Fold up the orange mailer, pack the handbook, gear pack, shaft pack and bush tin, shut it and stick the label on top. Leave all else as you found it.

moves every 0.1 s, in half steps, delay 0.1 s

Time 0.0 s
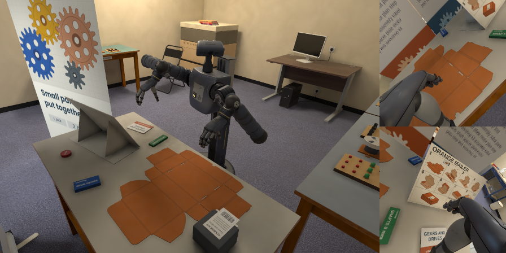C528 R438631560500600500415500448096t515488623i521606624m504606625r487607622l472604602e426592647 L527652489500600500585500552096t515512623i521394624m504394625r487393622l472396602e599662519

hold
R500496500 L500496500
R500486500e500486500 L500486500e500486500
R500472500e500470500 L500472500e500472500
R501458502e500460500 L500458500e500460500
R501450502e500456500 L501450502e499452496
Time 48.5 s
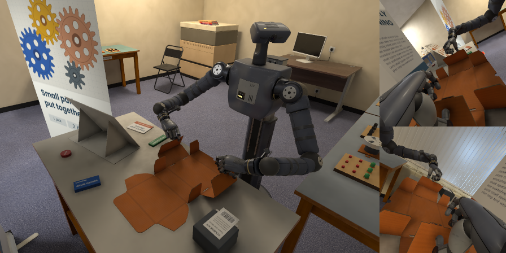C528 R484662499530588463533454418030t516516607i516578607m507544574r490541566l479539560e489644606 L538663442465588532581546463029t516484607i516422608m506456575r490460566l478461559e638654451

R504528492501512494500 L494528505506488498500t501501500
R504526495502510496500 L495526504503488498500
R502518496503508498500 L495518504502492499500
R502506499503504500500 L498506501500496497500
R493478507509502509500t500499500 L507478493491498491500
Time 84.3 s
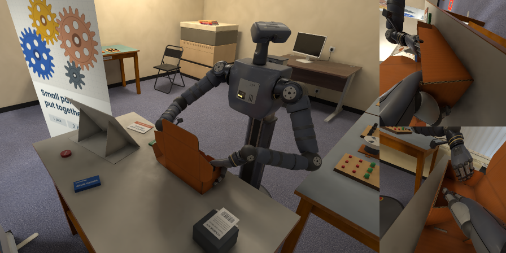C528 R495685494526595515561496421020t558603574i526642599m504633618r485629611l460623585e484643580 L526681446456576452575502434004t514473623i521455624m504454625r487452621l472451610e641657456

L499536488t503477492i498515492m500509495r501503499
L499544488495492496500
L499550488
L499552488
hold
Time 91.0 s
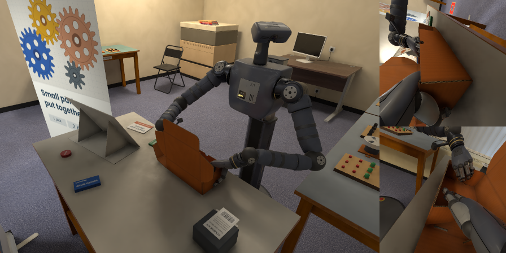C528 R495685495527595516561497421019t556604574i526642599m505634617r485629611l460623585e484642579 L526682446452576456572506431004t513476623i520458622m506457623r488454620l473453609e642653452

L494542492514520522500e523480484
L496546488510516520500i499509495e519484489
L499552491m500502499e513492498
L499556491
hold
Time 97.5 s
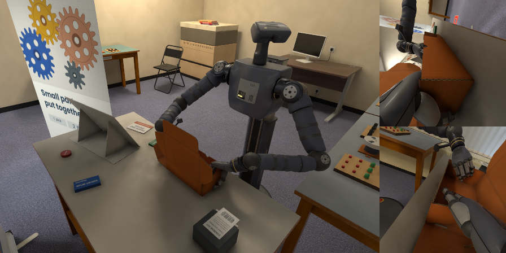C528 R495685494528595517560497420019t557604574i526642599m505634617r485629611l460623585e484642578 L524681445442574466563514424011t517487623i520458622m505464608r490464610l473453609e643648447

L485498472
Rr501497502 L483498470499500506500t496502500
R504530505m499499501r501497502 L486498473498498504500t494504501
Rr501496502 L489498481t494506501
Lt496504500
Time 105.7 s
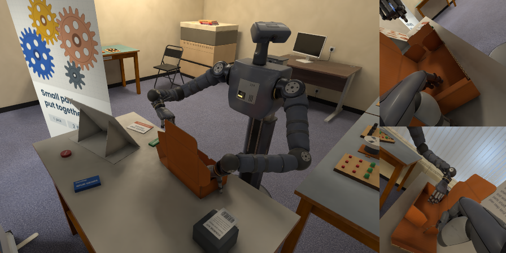C528 R476648504519594472553466422000t529550584i517552626m506544580r489541572l478539570e481635603 L527682442505600500565497424093t516507624i521399625m504400626r488398622l472399604e614639436

R499502498500502500500t497498498l501500496 Lt500498500m501489499
R498502494500510500500i500498500m500500497r500500499l500500497
R496502491499518498500 Lt500497501
R496504488499528498500 Lm500489500
R498504484500534500500 Lt500501501
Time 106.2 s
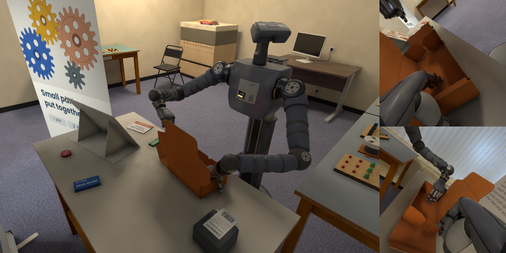C528 R476649503517594470547466419000t522544581i517548625m506543575r490540566l478538560e481636604 L527682442505600500565496424091t515505624i521399625m504399625r488398622l472399604e614639436

R497504482500536500500
R496504481498536501500 Lt500502500
R497506482498536501500
R497504482497536500500 Lt500501500
R497504482499536498500
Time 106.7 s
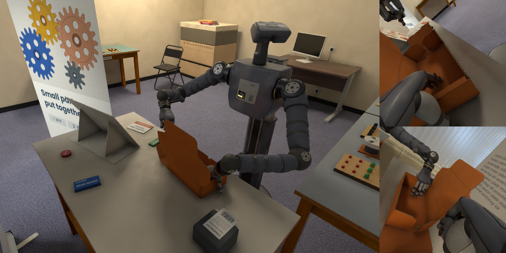C528 R476649498506594466519465408000t522544581i517547624m506543575r490540566l478538560e484636609 L527682442505600500565497424094t515507625i521399625m504398625r488398622l472399604e614639436

R497504482500536500500
R499504481498538501500
R499504481498538501500
R496504481498536501500 Lt500497501i500502501m500501501
R496504481500536500500 Lt500492502i500505501m500506501
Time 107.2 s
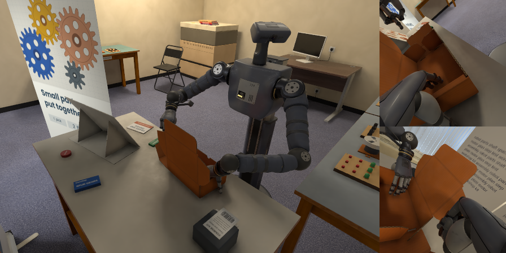C528 R475650494495593464490464407000t522544581i517547624m506543575r490540566l478538560e487641608 L527683442505600500565497424096t515507624i521399625m504393625r488398622l472399604e614639436

R498504480500536500500 Lt500488502i500507501m500508501
R498504480498538501500 Lt500492502r500505500l500504502
R499504481498538501500 Lt500499500i500501500m500506502
R499504481500536500500 Lt500502500r500505500l500504502
R498506480500534500500
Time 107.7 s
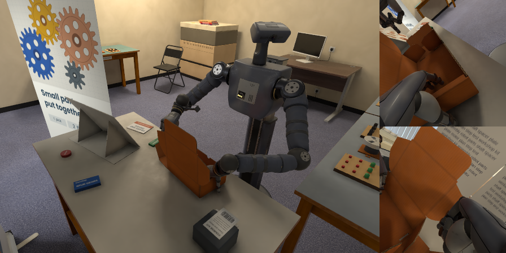C528 R475650489483593467457463418000t522544581i517547624m506543575r490540566l478538560e493651597 L526683442505600500564497424085t515498626i521404626m503393624r488402622l472402605e613639436

R497510482500532500500 Lt500502500
R499526488500522500500
R498540494501510502500
R498550497 Lt500499500
R497552500
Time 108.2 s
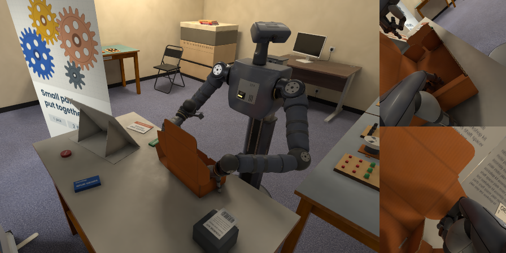C528 R474655486476593472439463430000t522544581i517547624m506543575r490540566l478538560e500658588 L526683442505600500564497424088t515502626i521404626m503393624r488404622l473403606e613639436

R499552498e514508522
R499552498e512506521 Lt500501500i500499500
R499544498e513508515 Lt500502500
R502534499e511508509 Lt500503500i500498500m501505502
R512518496 Lt500501500i500499500
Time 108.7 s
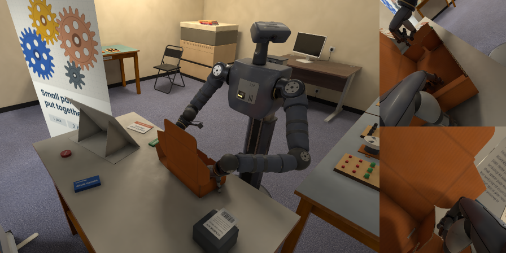C528 R474668486475593472439463430000t522544581i517547624m506543575r490540566l478538560e504660593 L526683442505600500564497424090t515503626i521404626m503393624r488404622l473403606e613639436

R524508492 Lt500497501i500501500m501506502
R532502489 Lt500495501i500502500m500507502
R533500484
R531500478
R527500473 Lt500498500
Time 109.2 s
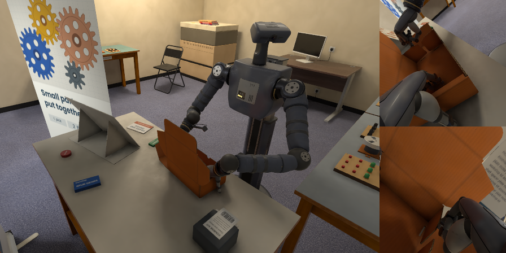C528 R481671484475593472439462430000t522544581i517547624m506543575r490540566l478538560e508663591 L526683442505600500564497424088t515501626i521404626m503393624r488404622l473403606e614639436

R524502468
R519502464i500502501 Lt500501500
R510502463 Lt500503500i500499500r500501500l500501500
R506502461 Lm501506502
R501500460 Lt500503499i500498499
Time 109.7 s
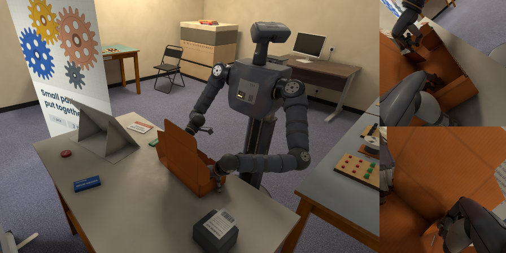C528 R487671476475593472439463430000t522544581i517548625m506543575r490540566l478538560e512665582 L526683442505600500564497424088t515502626i521404626m503393624r488404622l473404606e613639436

R494500460 Lt500499500i500499500
R488502462 Lt500498500i500501500
R485502466i499501500 Lt500499500i500501500
R489502478 Lt500501500i499500500
R496500495i499500500 Li500499500
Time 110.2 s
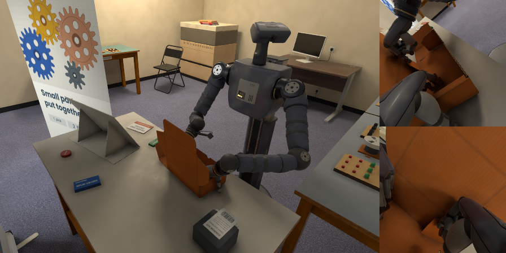C528 R485671466475593472439463430000t522544581i517548624m506543574r490540566l478538560e512664572 L526683442505600500564497424088t515502626i521404626m503393624r488405622l473404606e613639436

R507502517i499502501e497502520 Lt500502500m501505502
R512500538 Li500499500
R508488549i499500500
R501470549i500499500 Lt500497500i500501500m501506502
R496448535 Lt500495501i500502500m501507502
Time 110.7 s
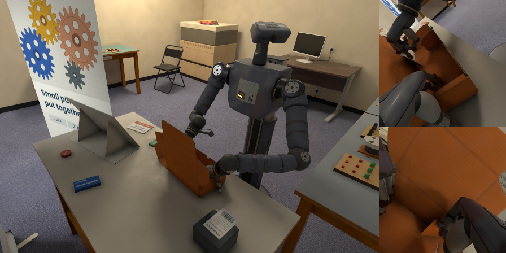C528 R487669472475593472439462430000t522544581i517549625m506543575r490540566l478538560e511664578 L526683442505600500565497424092t515505625i521403626m503393624r488405622l473404606e613639436

R492432523
R492438516 Lt500499500
R491452514500498500500 Lt500501500i500499500m501506502
R487458517500490500500 Lt499503499
R485464523502482499500
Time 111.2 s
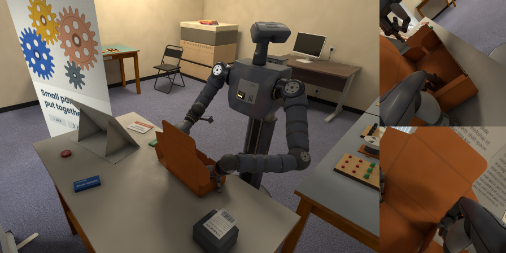C528 R485654479475593471440462430000t522544581i517548625m506543575r490540566l478538560e506662579 L526683442505600500565497424088t516501626i521404626m503393624r488405622l473404606e613639436

R486476525502472499500e456472544 Lt500502499i500499500m501506502
R488488524502464499500 Lm501505502
R488496524502462499500 Lt500503500i500498500r500496500l500497499
R489498523502460499500 Li500497500r500494500l499495498
R488498521502460499500 Lt500501500i500498500r500498500l500498500
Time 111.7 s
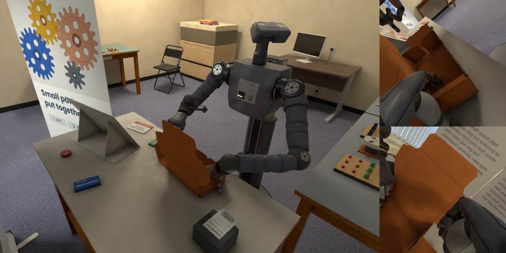C528 R483648485482593468457463417000t522544581i517548625m506543575r490540566l478538560e496654591 L526683442505600500565497424091t515504625i521403626m503393624r488405622l473404606e613639436

R488498521500460500500 Lt500497501i500502500m501506502r500504500l500503501
R489498523500462500500 Lt500493501i500505500m501507502
R488496524502462499500 Lt500493501
R488496521502460499500 Li500503500
R488496521500460497500
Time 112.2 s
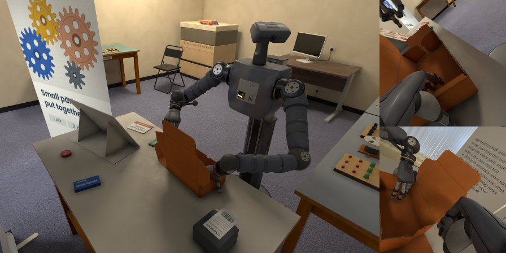C528 R481647492496593464493464407000t522544581i517548625m506543575r490540566l478538560e487643604 L526683442505600500564497424091t515503625i521404626m503392624r488405622l473407608e614639436

R486496522500462497500
R488496524502462499500 Lt500501499
R491496521502460499500 Lt500503500i500499500
R491496519502460499500 Ll499497499
R490496520502460499500 Lt500503500i500498500
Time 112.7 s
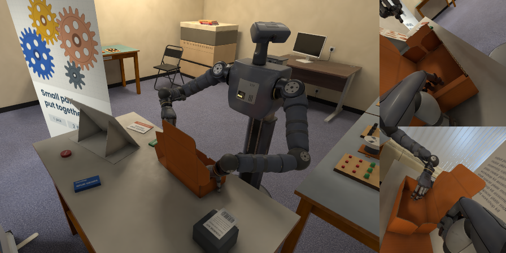C528 R478646499509594466527465410000t522544581i517548625m506543575r490540566l478538560e483636608 L526683442505600500565497424086t515500626i521405626m503393624r488405622l473408608e613639436

R490496520502462499500 Lt500502499
R491498514502470499500
R494498509502480499500 Lt500499500
R498500504502490499500
R497500500500496500500 Lt499500500m501506502
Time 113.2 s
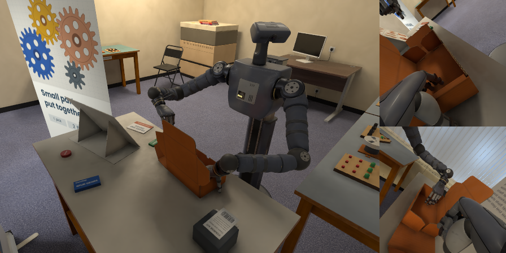C528 R476645504519594471552465422000t522544581i517548625m506543575r490540566l478538560e480634603 L526683442505600500565497424090t515503625i521404626m503394624r488405622l472405607e613639436

R499502498 Lt500501500
hold
hold
Rt499500509i499510503m500500505r500500501
Rt497491529i499527504m499505522r500499516l500498506
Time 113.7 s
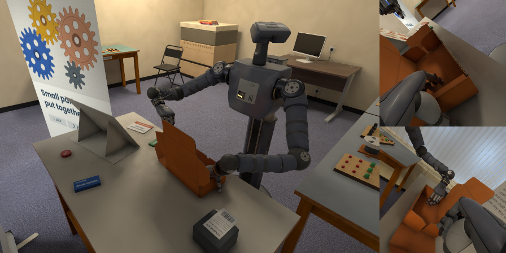C528 R476645504519594471553465423000t522544581i517548625m506543575r490540566l478538560e480634602 L526683442505600500564497424091t515504625i521404626m503393624r488405622l472405607e613639436

Rt495467542i502546502m498528543r498513542l500503529
Rt495450533i503544498m498551544r498543553l496529547
Rt497455515i505528497m499557527r497567537l492556538
Rt499474501i503515496m500531509r500549515l494562513
Rt499488498m500517499r500523500l499538497
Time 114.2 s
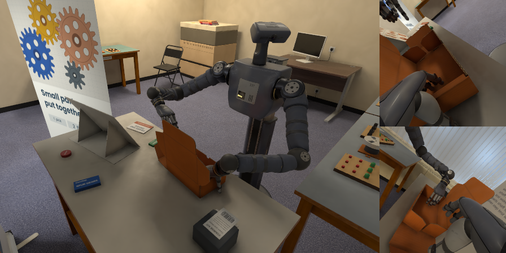C528 R476645504519594471553465423088t516496625i520601626m504596626r487590624l471576610e480634602 L526683442505600500564497424091t515504625i521404626m503393624r488405622l472405607e613639436

Rr500510498l501516494
Rm500506499r500507499l501506497
hold
Lt500501500
R497510500499500498500 Li500499499
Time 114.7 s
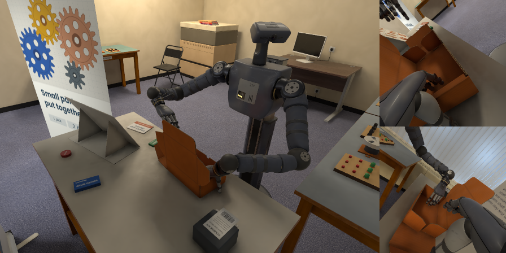C528 R476645504519594471553465423096t515488623i521606624m504607625r488607622l472604603e480634602 L526683442505600500564497424091t515504625i521404626m503393624r488405622l472405607e613639436

R493526500494498495500
R490548503485498489500 Lt500498500
R485566506478496484500
R487572507474496481500 Lt500499500
R491566501474498481500
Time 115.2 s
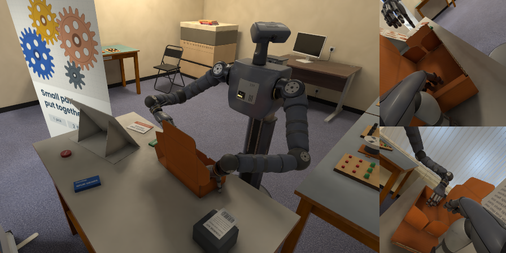C528 R474655505528587460551451429096t515488623i521606624m504607625r488607622l472604603e484640604 L526683442505600500565497424091t515504625i521403625m503394624r488405622l472405607e613639436

R498560497474500481500 Lt500501500
R503552493474500481500
R509546489477500482500
R513540483482500486500
R514532482487500489500
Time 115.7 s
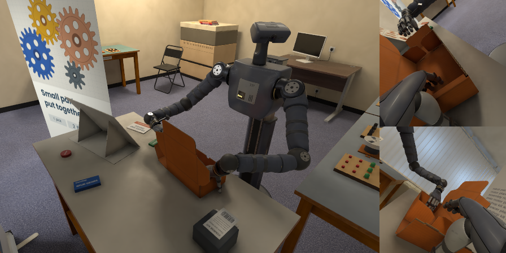C528 R476669503542569442541428444096t515488623i521606624m504607625r488607622l472604603e494652600 L526683442505600500565497424092t515505625i521403625m503394624r488405622l472405607e613639436

R511522485491500494500
R513514481
R520508473499498498500
R523502471
R522500472
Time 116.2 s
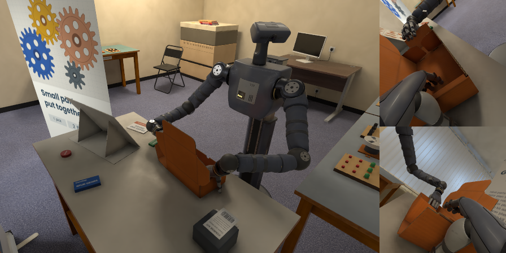C528 R480673497545564438538423449096t515488623i521606624m504607625r488607622l472604603e498656595 L526683442505600500565497424092t515505625i521403625m503394624r488405622l472405607e613639436

R518492477t501500500
R511480485t501502501
R511470485 Lm501505502
R513466483t502507502
R516464481t501508503e495496504
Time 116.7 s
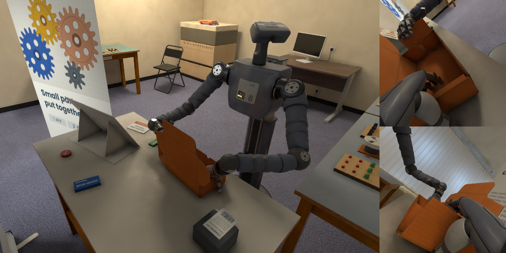C528 R483668493545565438538424448096t515483621i521606624m504607625r488607622l472604603e499656594 L526683443505600500564497424092t515505625i521403625m503394624r488405622l472405607e613639436

R518466480498500497500t502509503e497496500
R520468476495500496500e503502493
R520470473495502496500t501505502
R522476472
R522482472499500498500
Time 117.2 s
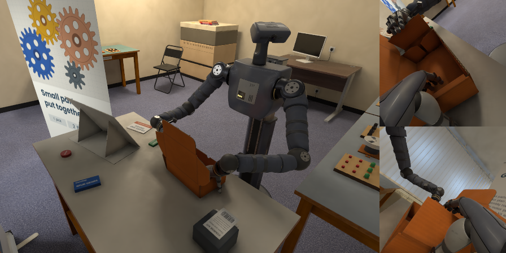C528 R488659488546562437537422450096t515488623i521606624m504607625r488607622l472604603e498656593 L526683442505600500565497424092t515505625i521403625m503393624r488405622l472405607e613639436

R520486473
R519490474
R514494482t500503501
hold
Rt500503501
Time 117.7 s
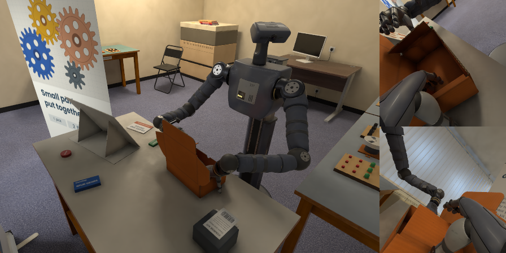C528 R493656482546562436537421450096t515488623i521606624m504607625r488607622l472604603e499657589 L526683442505600500565497424092t515505625i521403625m503393624r488405622l472405607e613639436

hold
Rt501503501i500499501m500498500l500499501
R499502496i501495501m500486501r499493501l500490505
Ri501486504m500485501r499485503l496488506
Ri502486504m499488502r497485503l497487505
Ri502485502m498492502r496485502l497487504
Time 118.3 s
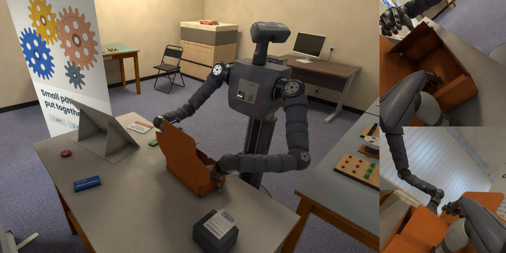C528 R493656482546562436537421450092t516488623i522595627m504594626r487597624l470594608e499657589 L526683442505600500565497424092t515505625i521403625m503394624r488405622l472405607e613639436

Ri501485501m499492502r498485500l498487503
Ri500485501m500491502r500485500l499487502
Ri499485499m500491501r502486499l500487501
Ri499485499m500490500r501488499l501487501
Ri499485498m500489500r501489499l502488500
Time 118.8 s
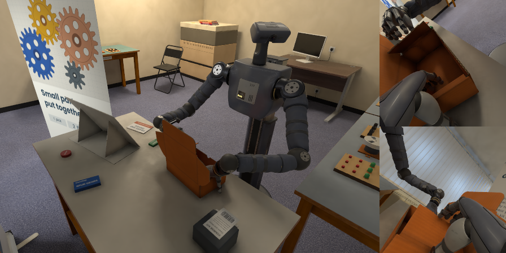C528 R493656482546562436537421450073t516488623i522571629m503581629r485574624l468573612e499657589 L526683442505600500565497424092t515505625i521403625m503394624r488405622l472405607e613639436

Ri499487497m501489499r501490499l504489499
Ri499490497m501490499r502490499l503493499
Rm501489498r502490498l502495499
Rm500490498r501492498l501497499
R504504495505500506500i500499500m500490498
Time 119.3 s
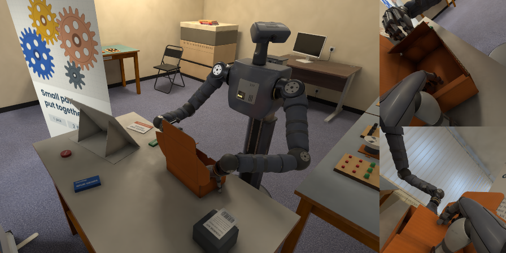C528 R493656482546562436537421450057t516488623i521555625m504564627r487558622l471559611e499657589 L526683442505600500565497424092t515505625i521403625m503394624r488405622l472405607e613639436

R511506492512500521500m500492498l501498499
R515510489519502530500t500503501
R515512487521502532500i500499500
R513516488519504530500
R512518489518504532500
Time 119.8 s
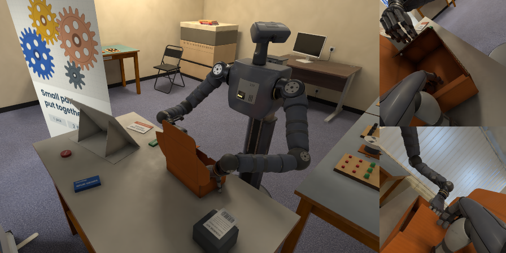C528 R496659481530579446552439440051t515488623i521554625m504555625r487555621l472557610e494653590 L526683442505600500565497424092t515505625i521403625m503393624r488405622l472405607e613639436

R512520489518504532500
R509522489518506529500
R507524490517508530500i500501501e481480494
R503526490515508531500i500502501
R494536492509508533500
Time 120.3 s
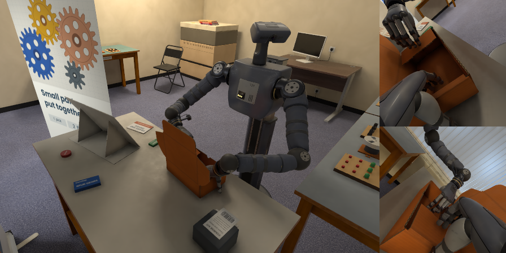C528 R497664479502592460561467428051t515489623i521554626m504554625r487555621l472557610e489648589 L526683442505600500565497424092t515505625i521403625m503393624r488405622l472405607e613639436

R485546493505508534500
R477550499500508534500
R471546504496508535500i500498499
R475532503494506526500i500499499
R488516501
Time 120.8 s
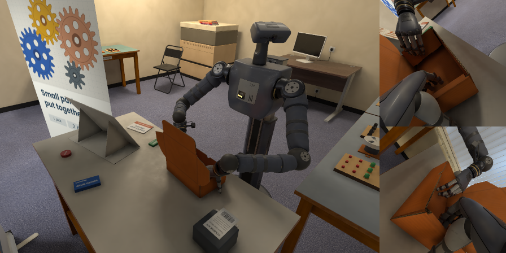C528 R491675479471588462563488423050t515491624i521556626m504554625r487555621l472557610e489648591 L526683442505600500565497424092t515505625i521403625m503393624r488405622l472405607e613639436

Ri500498498
Ri500496498
R497502500501500502500t500502500i500499499m500499500l500498500
R494508499497500507500t499506500i500501500m500496500r500496500l500496500
R489516495491502514500
R486522498487502519500t500506500m501500500
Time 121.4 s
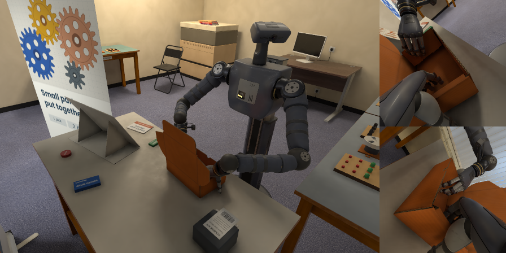C528 R490676479467586461563489423047t515493624i521557625m504554625r487554621l472555610e490649593 L526683442505600500565497424092t515505625i521403625m503393624r488405622l472405607e613639436

R484522502485502521500t500501500m501499499r500497500l500498500
R484522504488502518500t501514502i499493498m501494498
R485518503495504514500t501527501i499486494m500489495r501497499
R485514503504508512500t502534498i499482492m500488494r501494498
R484512504510512510500t501524498i499485493m501489494r501493497
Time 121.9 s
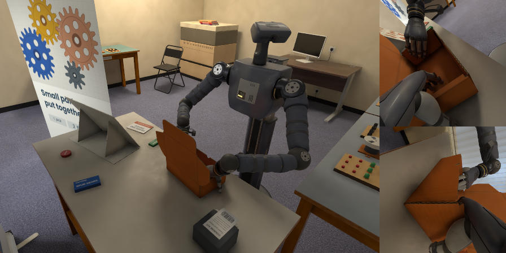C528 R488679479453575453563491423029t515509626i521554624m504552625r487550622l472552610e494652597 L526683442505600500565497424092t515505625i521403625m502393624r488405622l472405607e613639436

R486510505509514509500t502527491i497477492m502485494r501494497l501497500
R488506504507512507500i496481494r502493497
R490504503505510506500m501488495
R491506501r501493497
R490510500t503520493i498483491m501487493r501492496l499501500
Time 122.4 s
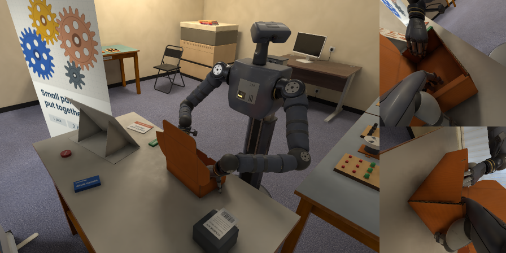C528 R486681480447575460559498419004t515528623i521546624m504547625r488548621l472550610e496654596 L526683442505600500565497424092t515505625i521403625m503393623r488405622l472405607e613639436

R488518501504506505500
R488526501i498485492m502489494l500499499
R488532501
R488538501t503522492i498485492m500491495r501497499 Lt500502500i500496501r500493500l500494497
R488544501
